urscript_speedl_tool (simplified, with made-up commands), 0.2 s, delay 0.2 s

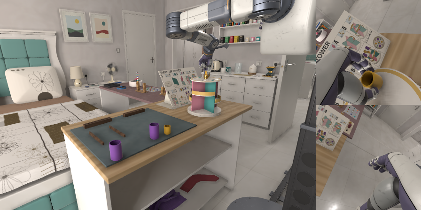R 728 -140 1246, 0 100 0, -51 0 86, 96, tips 15 -12 123, 21 106 124, 4 106 125, -13 107 122, -28 104 102. L 329 145 1206, 3 100 3, 2 3 -100, 27, tips 15 -26 124, 24 -68 125, 6 -67 125, -10 -43 56, -22 -42 51. Base. Camera 403, -1 29 96, 100 3 0

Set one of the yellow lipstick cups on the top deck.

right: speedl(in_tool([0.000, 0.000, 0.000, 0.00, 0.00, 0.00]), a=5)
right: rq_move(0)
right: set_thumb([0.000, 0.000, 0.000])
right: set_index([0.000, 0.000, 0.000])
right: set_middle([0.000, 0.000, 0.000])
right: set_ring([0.000, 0.000, 0.000])
right: set_little([0.000, 0.000, 0.000])
left: speedl(in_tool([-0.001, 0.001, 0.016, 0.00, 0.00, 0.00]), a=5)
left: rq_move(224)
left: set_thumb([0.000, 0.000, 0.000])
left: set_index([0.000, 0.000, 0.000])
left: set_middle([0.000, 0.000, 0.000])
left: set_ring([0.000, 0.000, 0.000])
left: set_little([0.000, 0.000, 0.000])
set_base([0.000, 0.000, 0.00])
